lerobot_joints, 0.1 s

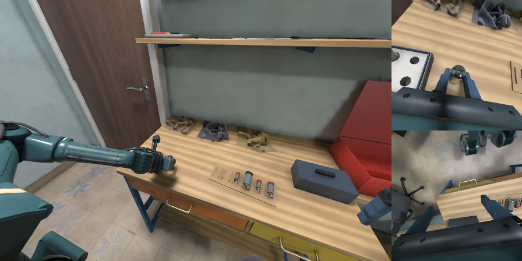R joints 100 75 -88 122 99 -98 48, 362 -316 997, 0 0 -100, 0 100 0, 110. L joints 84 68 -116 120 18 -49 -92, 491 297 834, 71 1 -70, 1 -100 0, 31. Torso joints 365. Base. Head 20 34. Camera 112 30 1311, 77 28 -56, 34 -94 0
{"right_j1.pos": 100.5, "right_j2.pos": 74.8, "right_j3.pos": -88.4, "right_j4.pos": 122.1, "right_j5.pos": 98.6, "right_j6.pos": -98.4, "right_j7.pos": 47.9, "right_grip.pos": 100, "left_j1.pos": 83.9, "left_j2.pos": 67.9, "left_j3.pos": -116.2, "left_j4.pos": 120.0, "left_j5.pos": 18.4, "left_j6.pos": -49.5, "left_j7.pos": -92.3, "left_grip.pos": 29, "t1.pos": 364.6, "forward.pos": 0.0, "left.pos": 0.0, "turn_left.pos": 0.0, "pan.pos": 20.1, "tilt.pos": 34.4}

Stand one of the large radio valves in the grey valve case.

{"right_j1.pos": 100.5, "right_j2.pos": 74.8, "right_j3.pos": -88.4, "right_j4.pos": 122.1, "right_j5.pos": 98.6, "right_j6.pos": -98.4, "right_j7.pos": 47.9, "right_grip.pos": 100, "left_j1.pos": 83.9, "left_j2.pos": 67.9, "left_j3.pos": -116.2, "left_j4.pos": 120.0, "left_j5.pos": 18.5, "left_j6.pos": -49.5, "left_j7.pos": -92.3, "left_grip.pos": 27, "t1.pos": 364.6, "forward.pos": -0.2, "left.pos": 0.1, "turn_left.pos": 0.0, "pan.pos": 20.1, "tilt.pos": 34.4}
